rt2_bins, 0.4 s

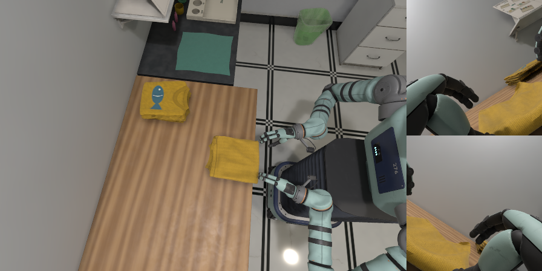R 454 -78 65, 66 34 -67, 72 0 70, 49, tips 13 8 104, 18 71 105, 3 70 105. L 453 66 65, 66 -34 -67, -71 0 -70, 50, tips 13 -8 104, 18 -71 105, 3 -71 105. Base. Camera 674 240 901, 5 -35 -93, -99 -13 0

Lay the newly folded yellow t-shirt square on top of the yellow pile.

0 116 129 110 129 101 128 99 128 128 128 128 128 128 128 128 128 117 128 110 128 102 128 96 128 128 128 128 128 128 128 128 128 128 128 128
